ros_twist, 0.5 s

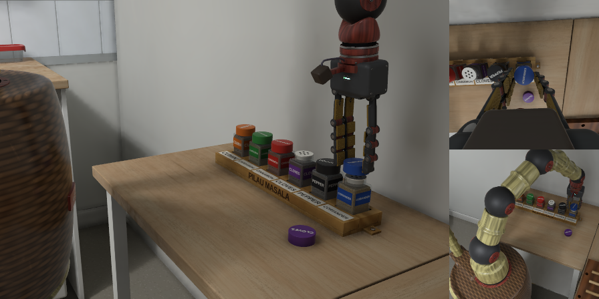R 700 36 130, 8 3 -100, 37 -93 0, 46. Base. Camera 325 -761 416, 16 94 -31, 99 -16 1

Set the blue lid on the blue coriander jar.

twist: {linear: {x: 0.000, y: 0.000, z: -0.020}, angular: {x: 0.00, y: 0.00, z: 0.00}}
gripper: {position: 0.043}
cmd_vel: {linear: {x: 0.000, y: 0.000}, angular: {z: 0.000}}
